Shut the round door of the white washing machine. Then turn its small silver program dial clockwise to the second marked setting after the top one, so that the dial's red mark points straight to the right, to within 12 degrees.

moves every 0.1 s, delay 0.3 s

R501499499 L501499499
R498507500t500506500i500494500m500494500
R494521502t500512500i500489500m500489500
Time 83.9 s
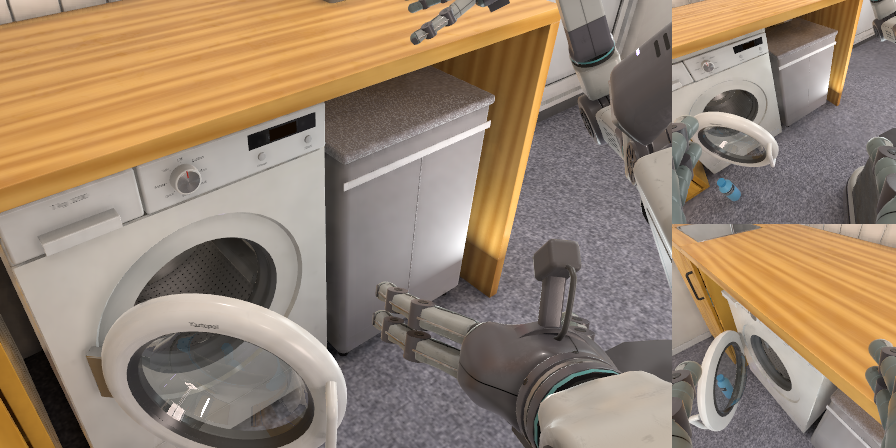C538 R526578485413549505504497600126t500425646i512574647m488574647e624627503 L523585334492549587599514502126t500575645i512426647m488426647e545632231

R490534504i500489500m500489500
R487543504t500510499i500490499m500490499
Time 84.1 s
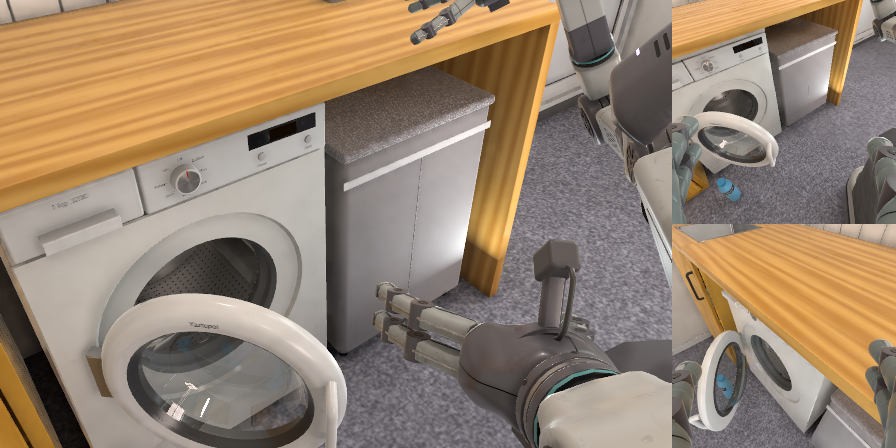C538 R526579485413549505504497600126t500426646i512573647m488573647e625628503 L523585334492549587599514502126t500575645i512426647m488426647e545632231

R485548501t500507500i500489500m500489500
R484551499t500506500i500489500m500489500
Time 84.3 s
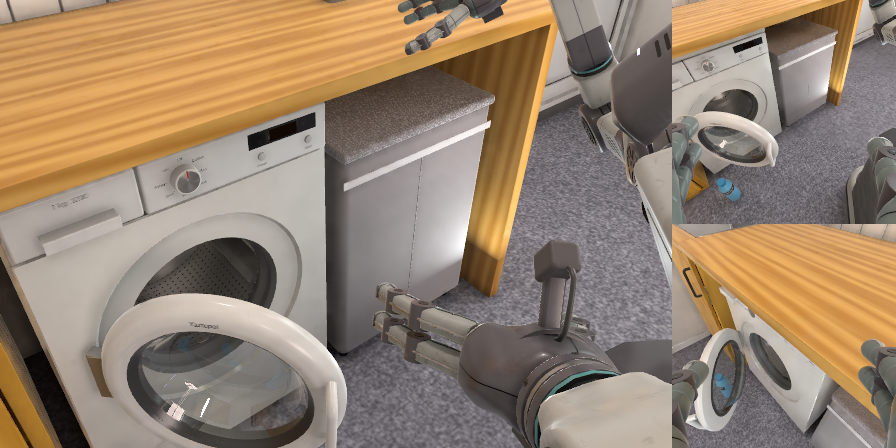C538 R524587486413549505504497600112t500435646i512564647m488564647e626634501 L523585334492549587599514502126t500575645i512426647m488426647e545632231

R485550496t500505500i500488500m500488500
R485550493t500506500i500489500m500489500
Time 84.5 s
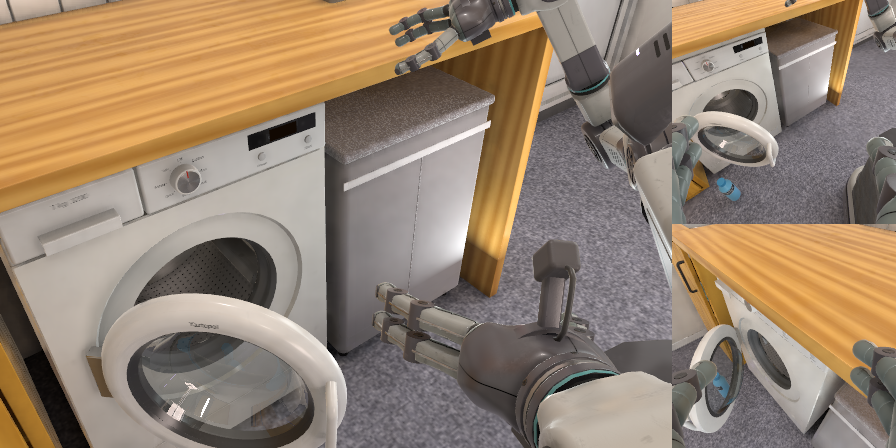C538 R519600487413549505504497600099t500441646i512556647m488556647e629641497 L523585334492549587599514502126t500575645i512426647m488426647e545632231

R484549489t500507500i500491500m500491500
R484548485t500508500i500495500m500495500
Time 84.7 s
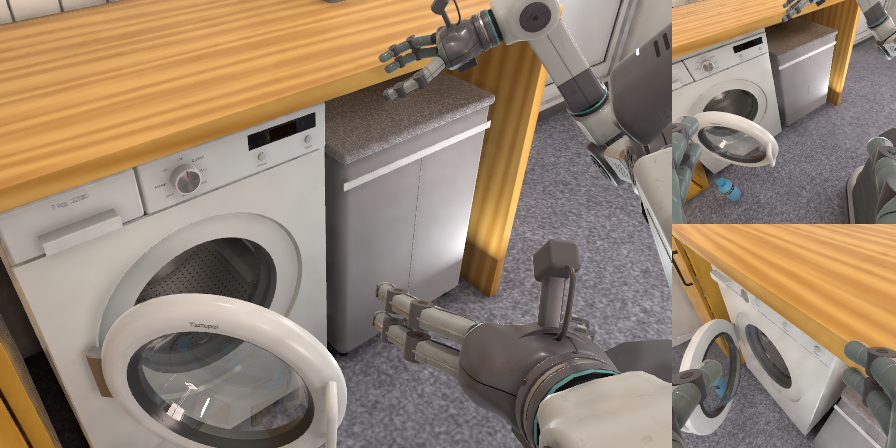C538 R517609486413549505504497600092t500443646i512551647m488551647e632647492 L523585334492549587599514502126t500575645i512426647m488426647e545632231

R485546480t500509500i500497500m500497500
R485543476500501499500t500499500i500499500m500499500
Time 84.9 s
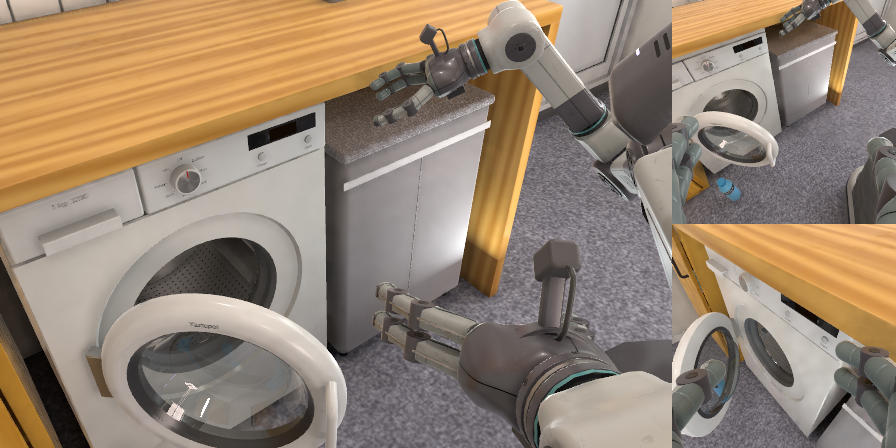C538 R513620484413549505504497600082t500447646i512545647m488545647e635651488 L523585334492549587599514502126t500575645i512426647m488426647e545632231

R485540471499503498500t500504500i500493499m500493499
R485537466497506496500t500500499i500499500m500499500
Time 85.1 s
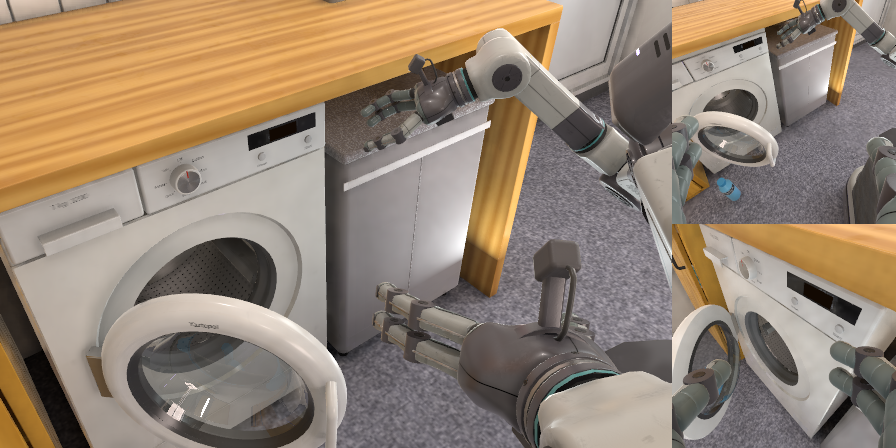C538 R509630480413549505504497600075t500451646i512543647m488543647e638654485 L523585334492549587599514502126t500575645i512426647m488426647e545632231

R485534460496507494500t500505500
R487529458496507493500t500502500i500500501m500500501e462499513
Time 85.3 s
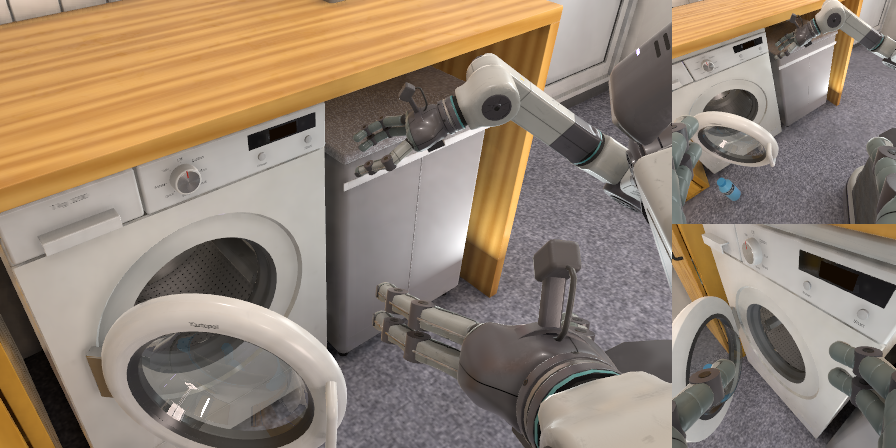C538 R506639474414550507506497600074t500451646i512542647m488542647e638655485 L523585334492549587599514502126t500575645i512426647m488426647e545632231

R487526454496508493500t500503500i500501500m500501500e452505509
R488522453497508493500e445513500
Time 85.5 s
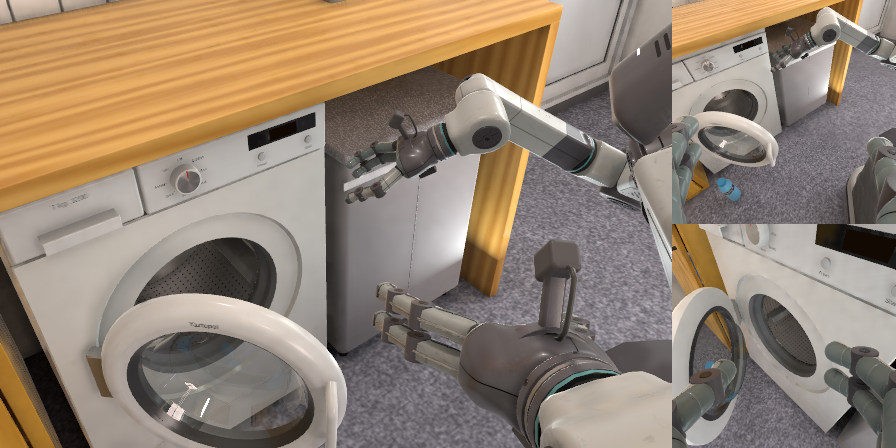C538 R502647466416554509511500599070t500454645i512541647m488541647e633654487 L523585334492549587599514502126t500575645i512426647m488426647e545632231

R488518451497507493500e441522487
R488516449496507493500e438521482
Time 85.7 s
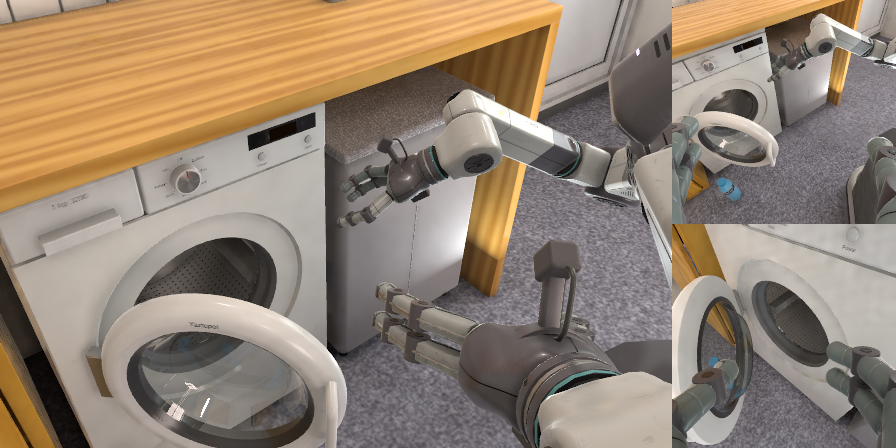C538 R498655454421560514519502598068t500456646i512541647m488541647e624655489 L523585334492549587599514502126t500575645i512426647m488426647e545632231

R487513446496507493500e434511483
R487511447496507493500e433502483
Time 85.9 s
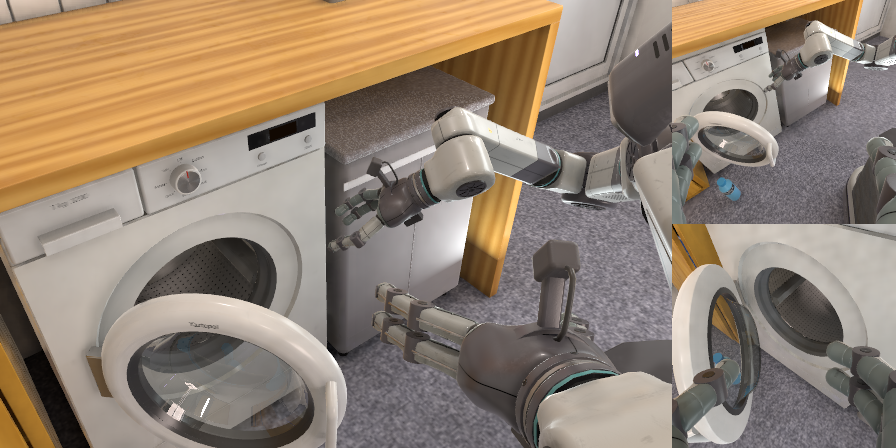C538 R497658446424563516523503597068t500456645i512541647m488541647e612659487 L523585334492549587599514502126t500575645i512426647m488426647e545632231

R487509447496507493500e434498479
R487509447496507493500e436496473
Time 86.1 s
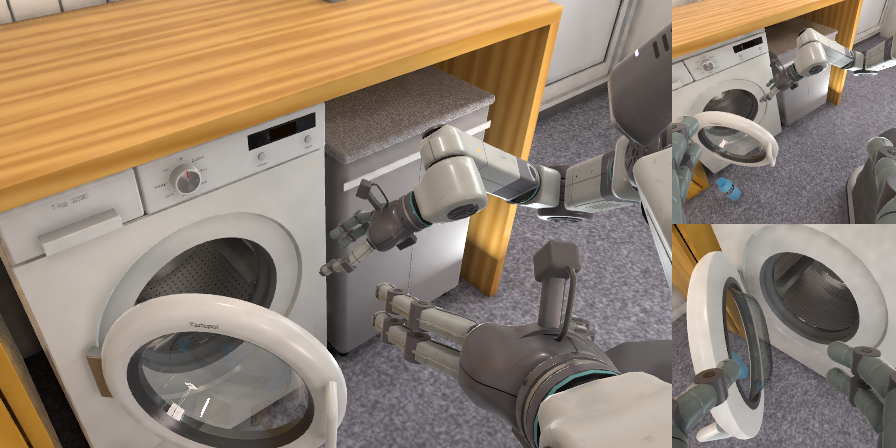C538 R493662432429568519530504595068t500456645i512542647m488542647e598662483 L523585334492549587599514502126t500575645i512426647m488426647e545632231

R485507447496507494500e440493468
R483507447496507494500e443491464
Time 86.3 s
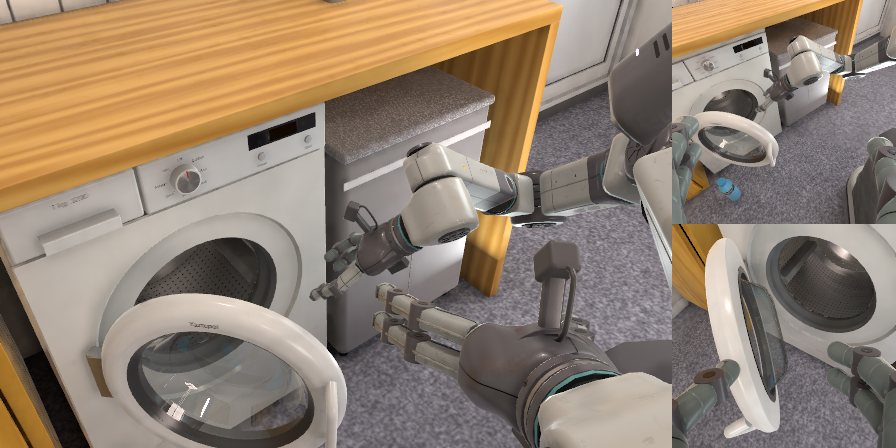C538 R491664424433571521535505594068t500456645i512542647m488542647e584662479 L523585334492549587599514502126t500575645i512426647m488426647e545632231

R481508449496507493500e447486462
R478509452496507493500e452481464
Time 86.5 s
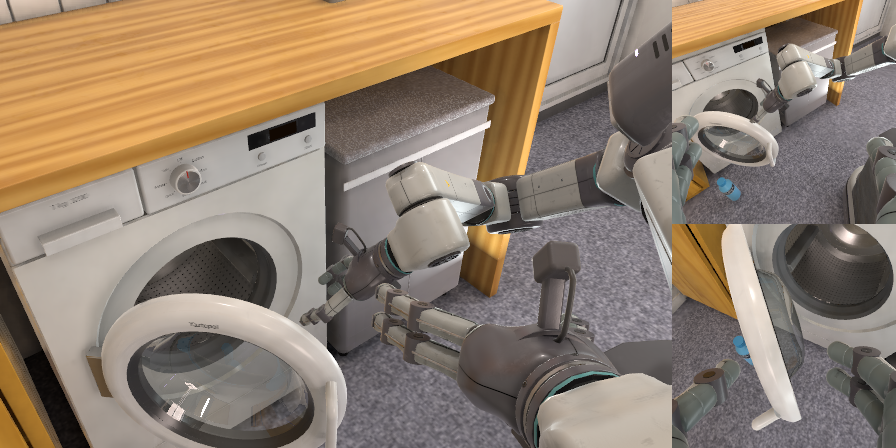C538 R486667409438575523541506591068t500456645i512542647m488542647e571660472 L523585334492549587599514502126t500575645i512426647m488426647e545632231

R471512462496507494500e458476470
R465518477496507494500e467475479
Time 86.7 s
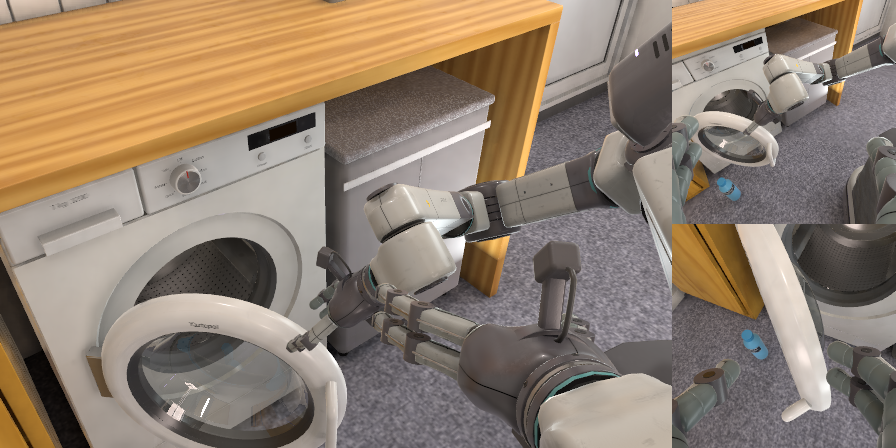C538 R483668401443578524546506589068t500456645i512542647m488542647e559657464 L523585334492549587599513502126t500575645i512426647m488426647e545632231

R467518494496506494500e478478490
R476514509496504496500e489482502
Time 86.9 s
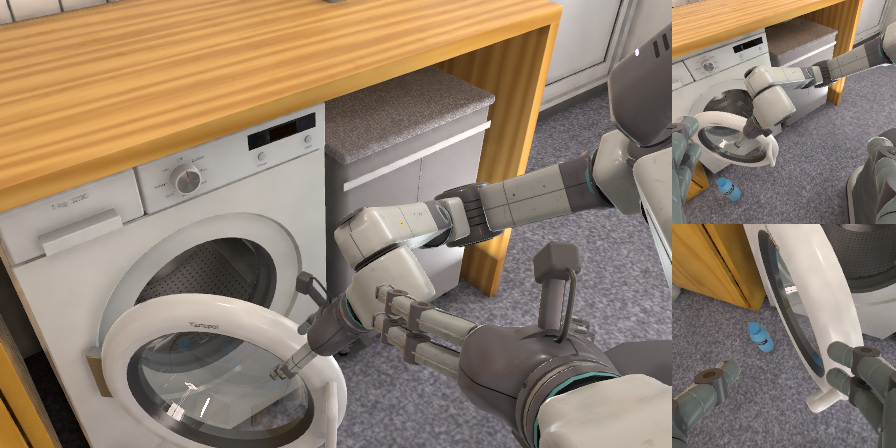C538 R477671392448581526551505586068t500456645i512542647m488542647e550652457 L523585334492549587599514502126t500575645i512426647m488426647e545632231

R487508513497502498500e497490507
R496503508
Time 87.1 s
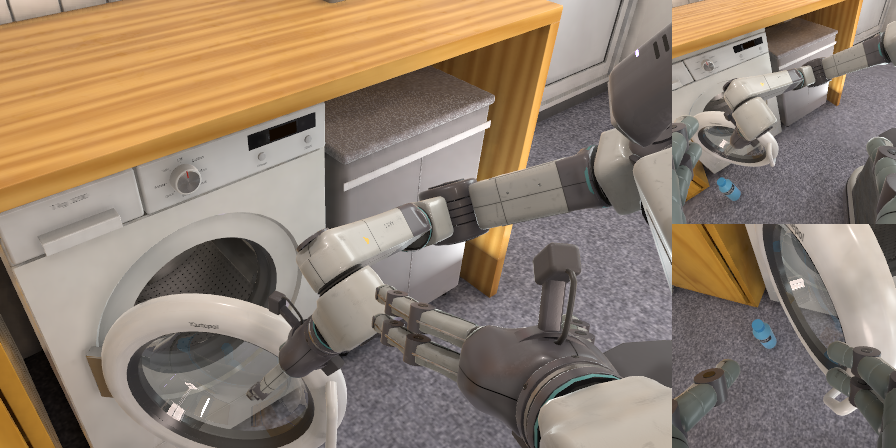C538 R468676391454585527556505583068t500456645i512542647m488542647e544647454 L523585334492549587599513502126t500575645i512426647m488426647e545632231

hold
R501498500500500500500
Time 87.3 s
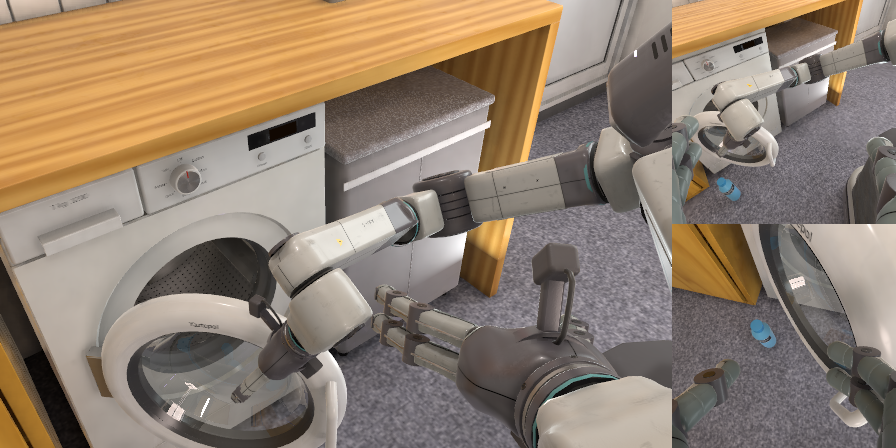C538 R466678393455586526557505582068t500456645i512542647m488542647e543644456 L523585334492549587599514502126t500575645i512426647m488426647e545632231

R500498501
hold
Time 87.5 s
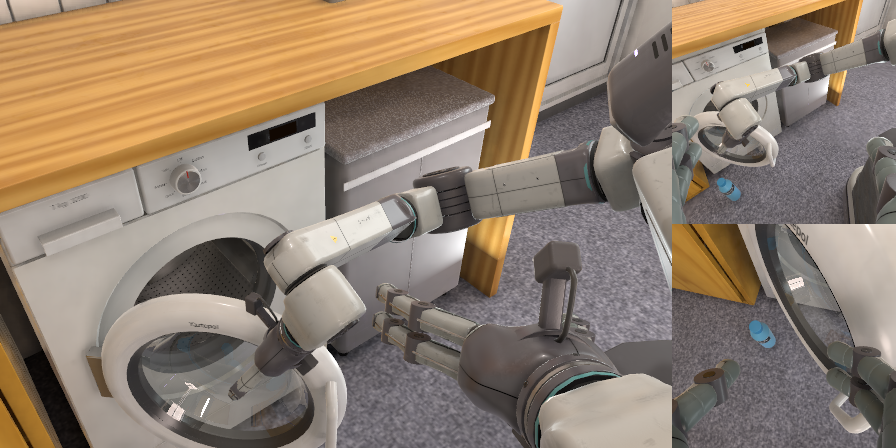C538 R466678393455586526557506582068t500456645i512542647m488542647e543644457 L523585334492549587599514502126t500575645i512426647m488426647e545632231

R498501506499501499500e499497502
R494504514498502498500e499491507
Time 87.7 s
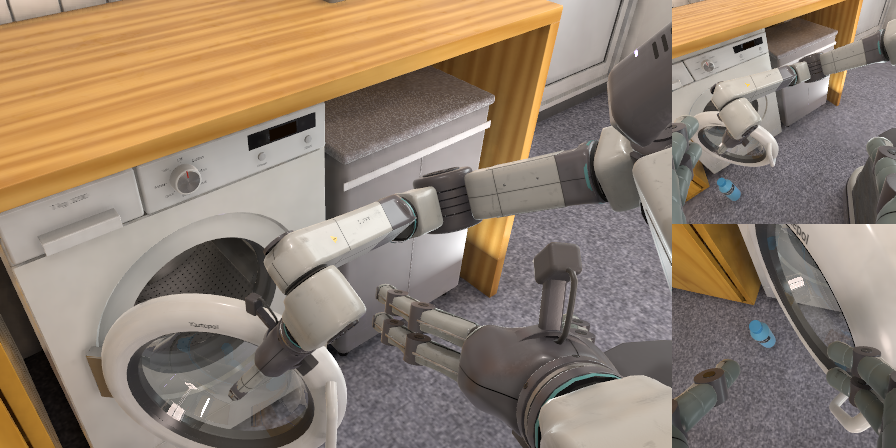C538 R466678393455586526557505582068t500456645i512542647m488542647e543644456 L523585334492549587599514502126t500575645i512426647m488426647e545632231

R493505521499503499500e499487513
R498504523500503500500e501486516
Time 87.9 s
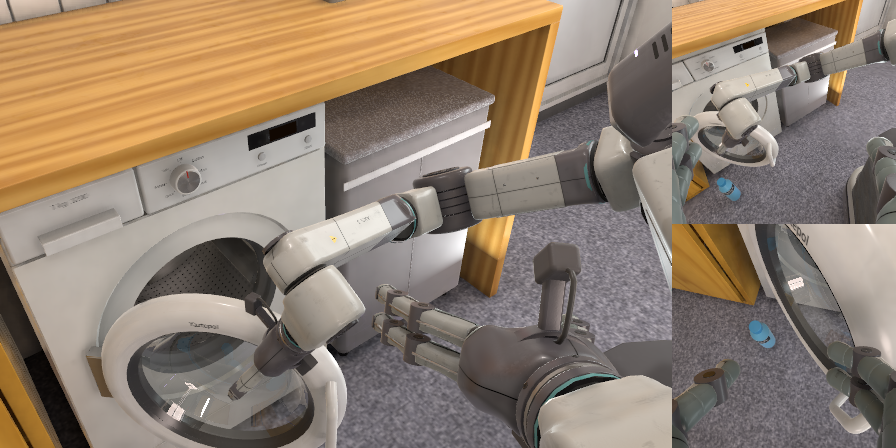C538 R466679394456586526558505581068t500456645i512542647m488542647e543643457 L523585334492549587599514502126t500575645i512426647m488426647e545632231

R502502528502503502500e503484521
R505500535504502503500i500502500e507482525
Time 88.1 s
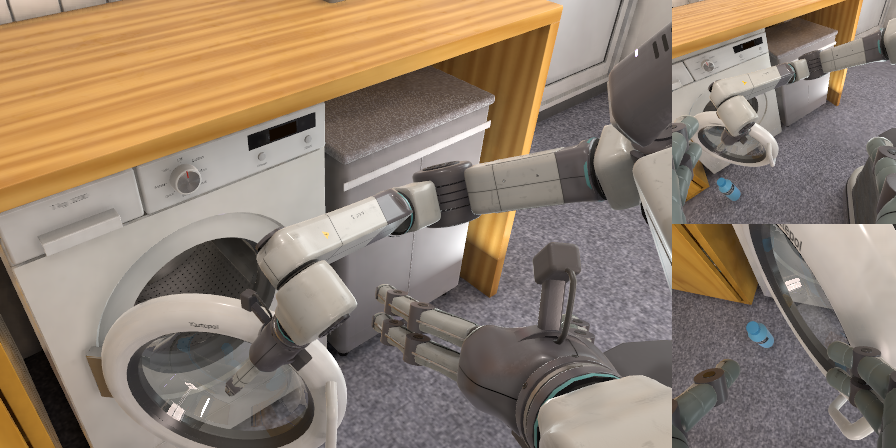C538 R464680398458587526560505580068t500456645i512540647m488542647e543640460 L523585334492548587599514502126t500575645i512426647m488426647e545632231

R507500543506503504500e513487527
R506500549506504505500
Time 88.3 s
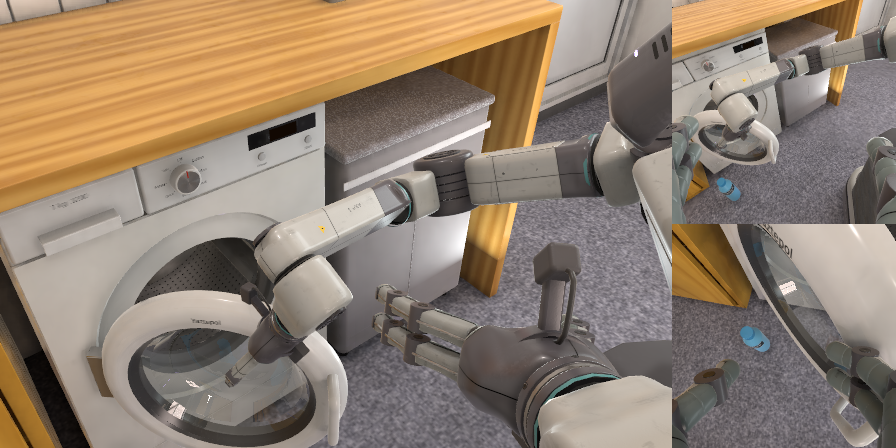C538 R464681404457586528562505579068t500456645i512541647m488542647e544637465 L523585334492548587599514502126t500575645i512426647m488426647e545632231

R503501551507504504500
R499501554508504504500
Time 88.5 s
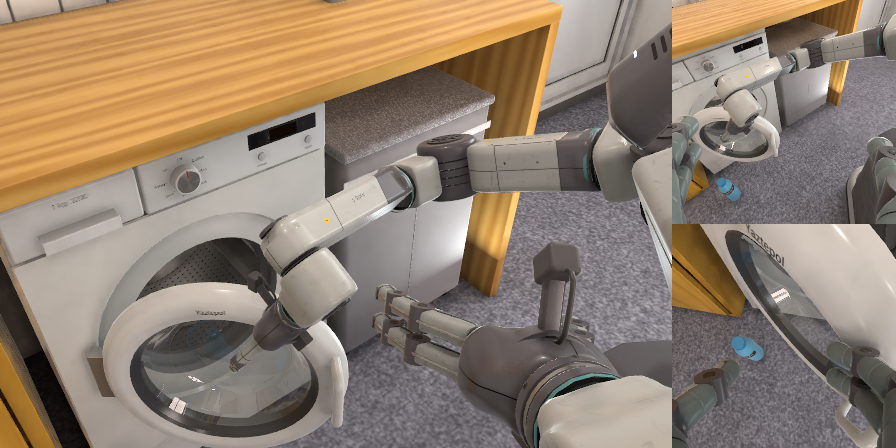C538 R465681413455583533563503578068t500456645i512541647m488542647e547634471 L523585334492548587599514502126t500575645i512426647m488426647e545632231

R495500553508504504500
R492500551508504504500
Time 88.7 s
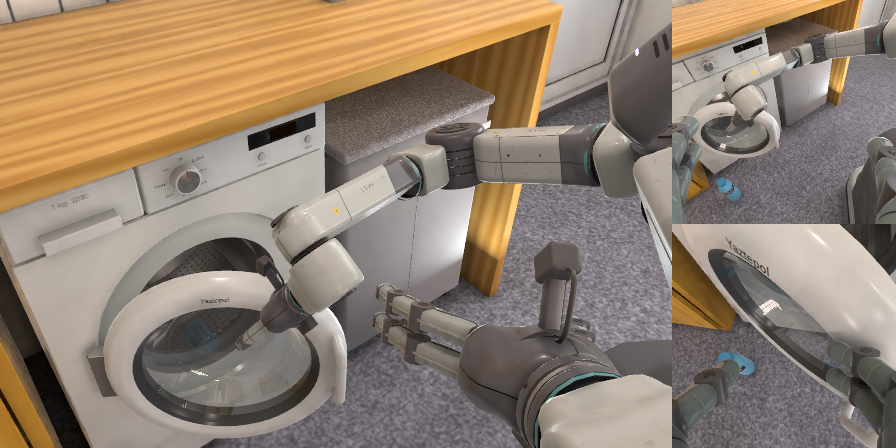C538 R466681424454580538565502576068t500456645i512541646m488542647e551632477 L523585334492548587599514502126t500575645i512426647m488426647e545632231

R490500548508504503500
R489500542507504503500
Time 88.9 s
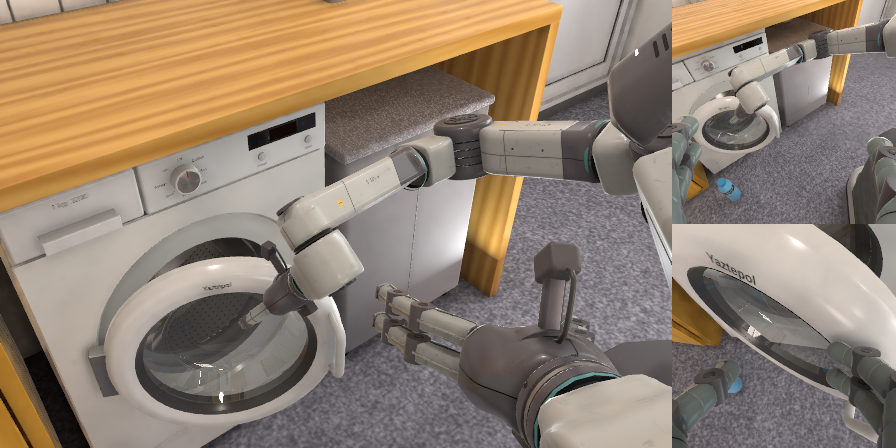C538 R465682435452576544567499574068t500456645i512542647m488542647e554631481 L523585334492549587599514502126t500575645i512426647m488426647e545632231

R489500534506503502500
R490500527505503502500
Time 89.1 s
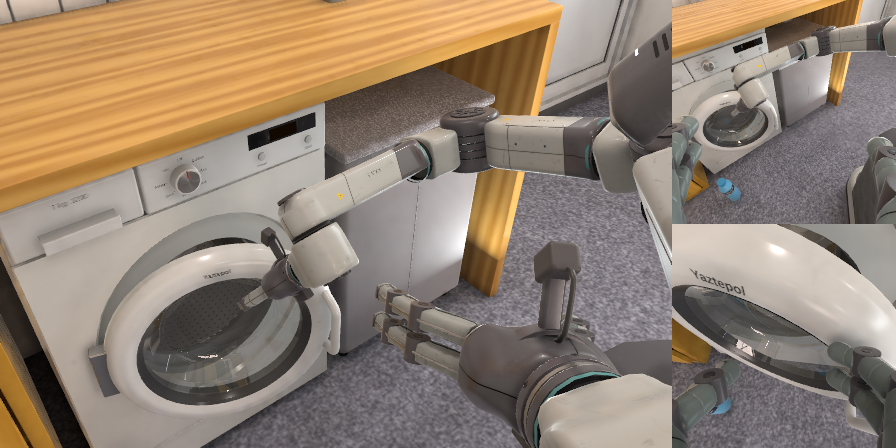C538 R462682446452572550570497572068t500456645i512542647m488542647e557630484 L523585334492549587599514502126t500575645i512426647m488426647e545632231

R491499522504502502500
R493499516503501501500
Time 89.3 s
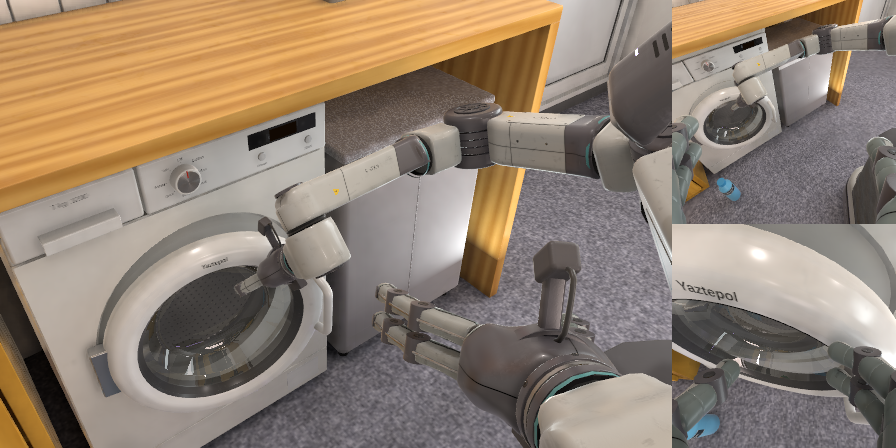C538 R460682454452569554571494570068t500456645i512542647m488542647e558629485 L523585334492549587599514502126t500575645i512426647m488426647e545632231

R494499514503501501500
R495499511502501501500
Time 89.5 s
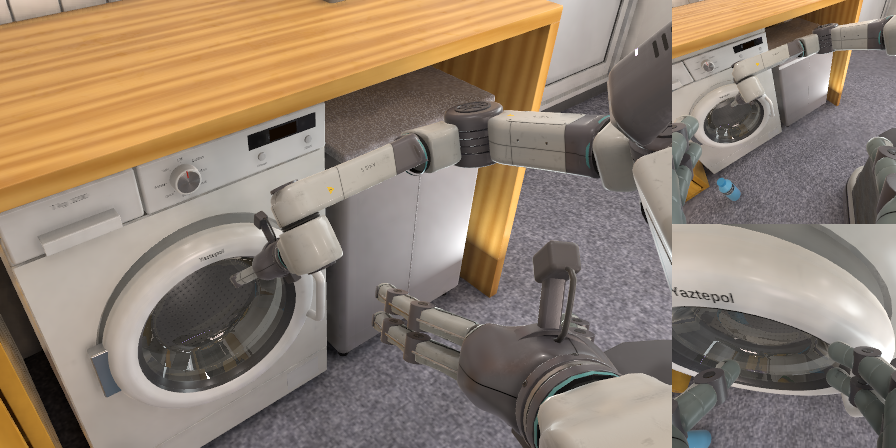C538 R457683460453567558573493568069t500456645i512542647m488542647e558629485 L523585334492549587599514502126t500575645i512426647m488426647e545632231

R499495504504501502500e494497497
R505488492506501504500e491491496
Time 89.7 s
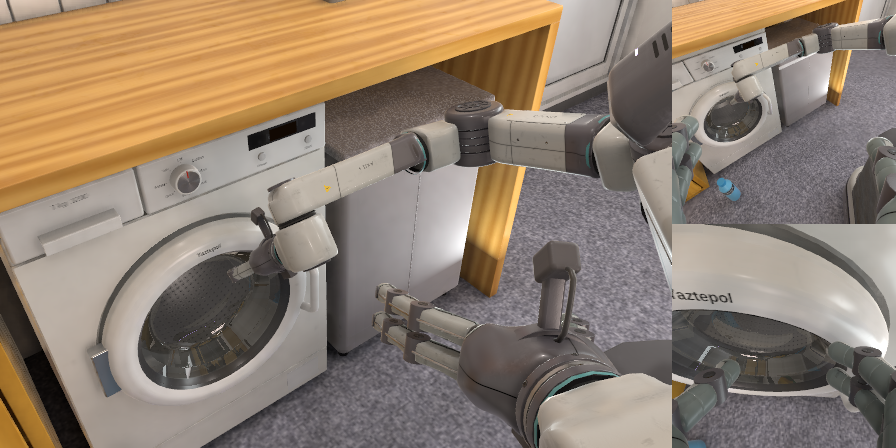C538 R456683462453565559573492567069t500456645i512542647m488542647e558629485 L523585334492549587599514502126t500575645i512426647m488426647e545632231

R505480484509500506500e487486494
R502471483511500508500e483479491
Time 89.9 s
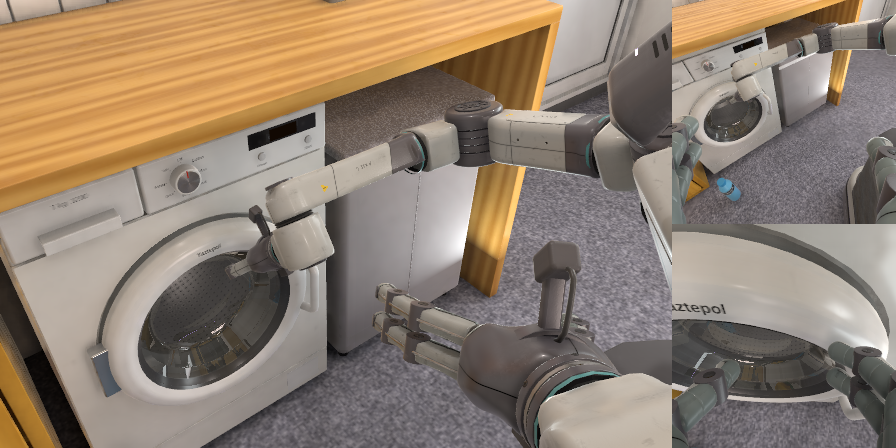C538 R455682463452563561574491567069t500456645i512542647m488542647e557628485 L523585334492549587599514502126t500575645i512426647m488426647e545632231

R497468486513500508500e479475488
R493466490513500509500e479475486
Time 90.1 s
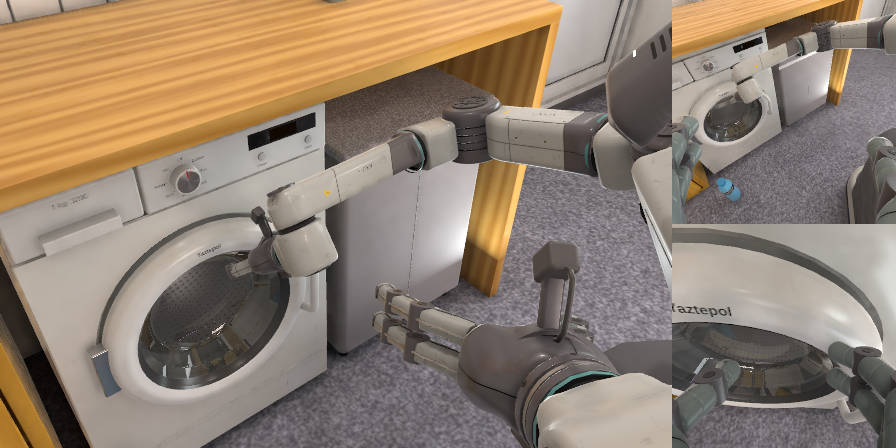C538 R456678460450558565574491566069t500456645i512542647m488542647e555625485 L523585334492549587599514502126t500575645i512426647m488426647e545632231

R491467492512500508500e480475485
R489467494512500508500e480471482
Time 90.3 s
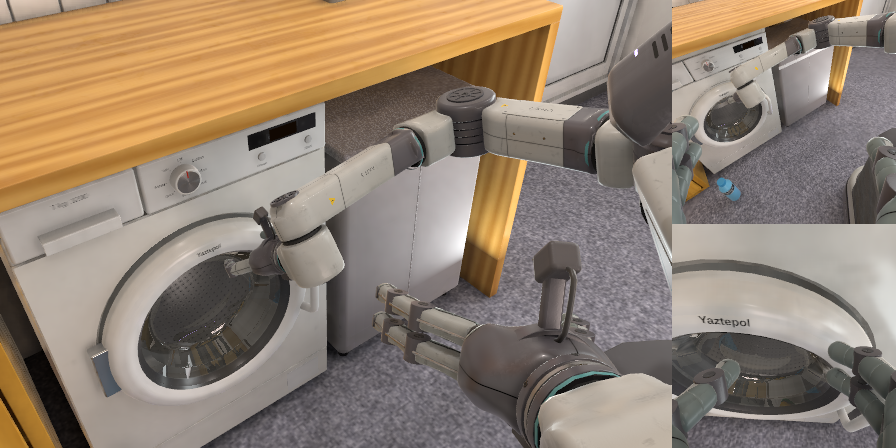C538 R455670456445545571575489565069t500456645i512542647m488542647e551619483 L523585334492549587599514502126t500575645i512426647m488426647e545632231

R487467496513500508500e480469479
R487467497513500509500e481470477
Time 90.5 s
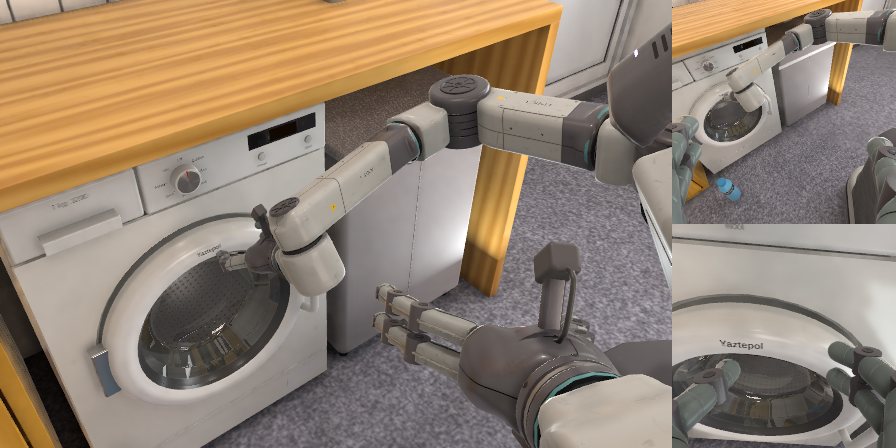C538 R453664455443538573575488565069t500456645i512542647m488542647e548613480 L523585334492549587599514502126t500575645i512426647m488426647e545632231

R486467497512500509500e482471476
R486468498512500508500e484473475
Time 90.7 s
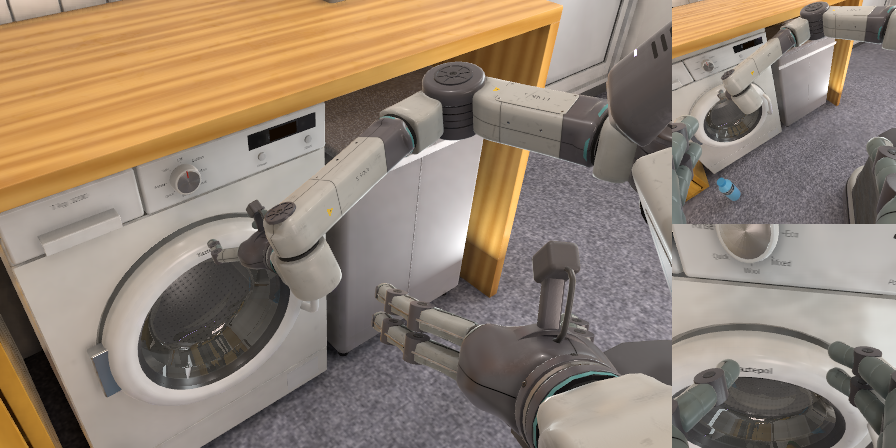C538 R450655454441524577576486563069t500456645i512542647m488542647e544606476 L523585334492549587599514502126t500575645i512426647m488426647e545632231

R487472499510500507500e487479477
R490476499508500506500e490485481
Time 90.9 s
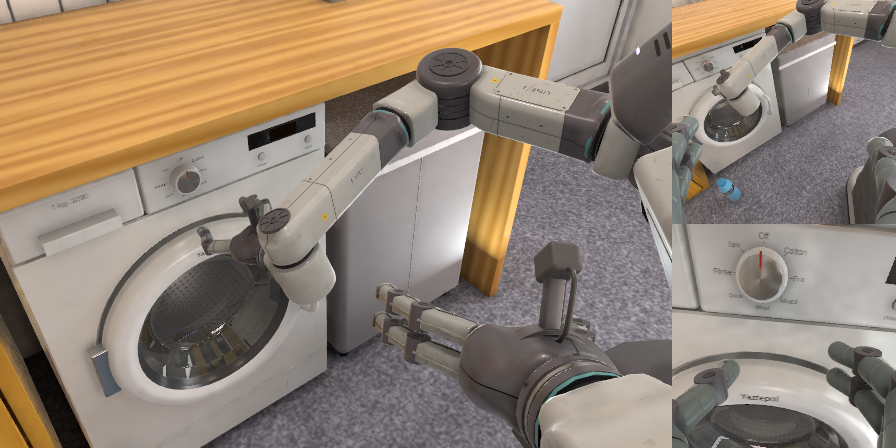C538 R447650454440516578577486562069t500456645i512542647m488542647e540599472 L523585334492549587599514502126t500575645i512426647m488426647e545632231

R494485500505500504500e493493487
hold
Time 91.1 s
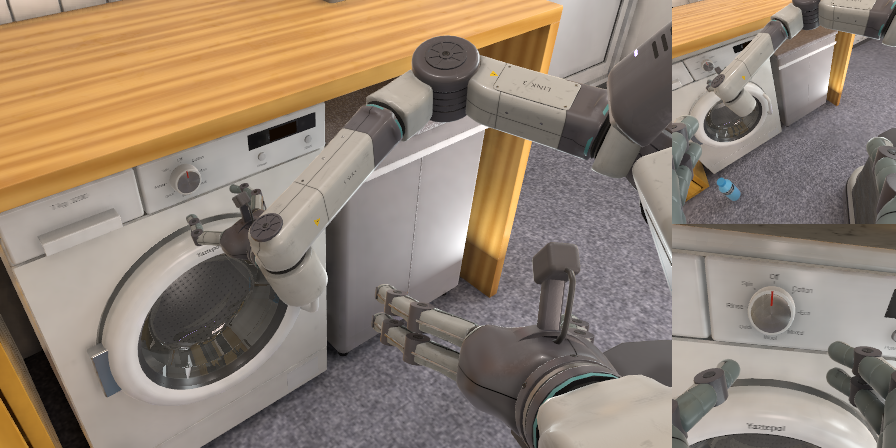C538 R444644453439506579578485561069t500456645i512542647m488542647e538593467 L523585334492549587599514502126t500575645i512426647m488426647e545632231

hold
R502498500500500500500
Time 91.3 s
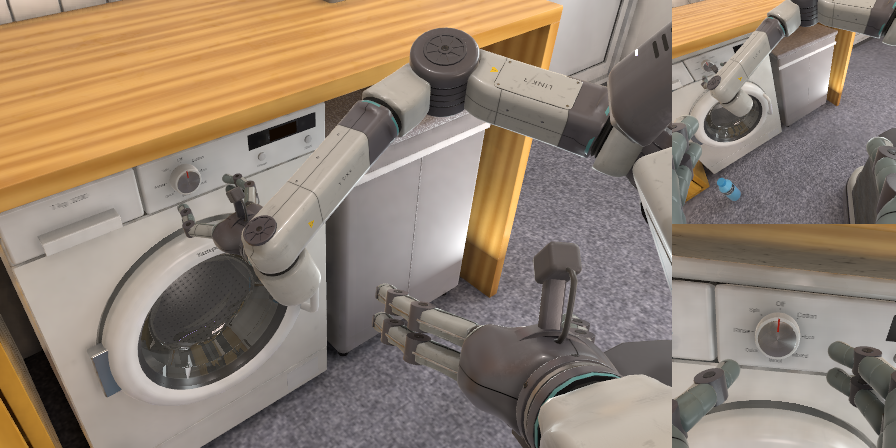C538 R442640453439501579578485560069t500456645i512542647m488542647e537591465 L523585334492549587599514502126t500575645i512426647m488426647e545632231

Ri500499500m500499500
R495499505t500502500e496500493
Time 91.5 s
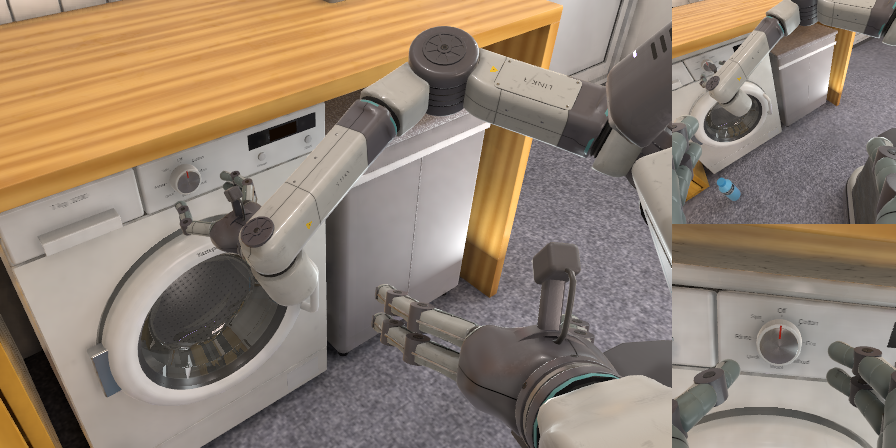C538 R442640453439500579578485560069t500456645i512542647m488542647e537591465 L523585334492549587599513502126t500575645i512426647m488426647e545632231

R486500514t500507500i500495500m500495500e494494487
R481499519t500505500m500496500e494492486
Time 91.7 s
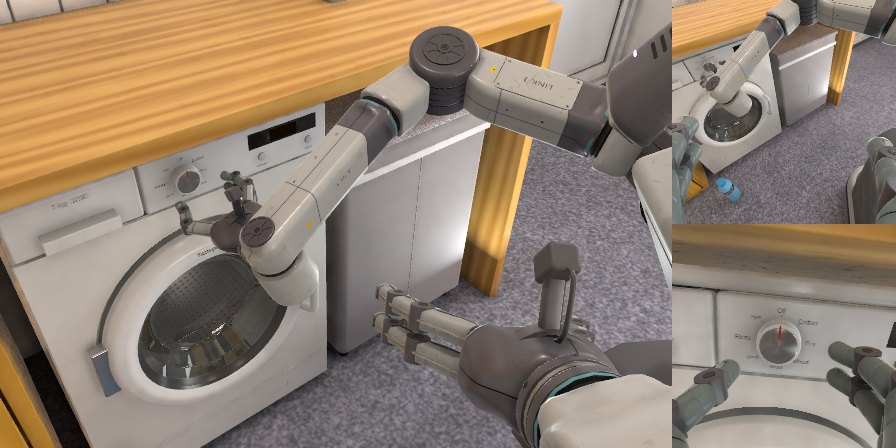C538 R442640453439500579578484560068t500456645i512542647m488541647e537591465 L523585334492549587599514502126t500575645i512426647m488426647e545632231

R483499520t500506500i500495500m500495500e495495488
R488499517500500500500t500512498i500490499m500490499e496499492
